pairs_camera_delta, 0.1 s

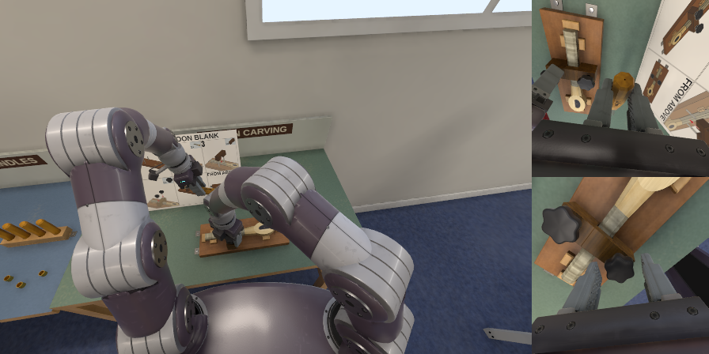R -122 208 719, 0 64 77, 87 38 -32, 54. L -228 41 731, 21 60 77, -14 -76 63, 23. Base. Head 0 50. Camera 773, 0 -64 -77

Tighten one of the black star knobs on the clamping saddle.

R: position x=+0 y=+3 z=+4 rotation rx=+0.1 ry=-0.1 rz=+0.1 | L: position x=+0 y=+0 z=+0 grip=-23 | base forward=+0 left=+0 turn_left=+0.0 | head pan=-0.1 tilt=-0.1
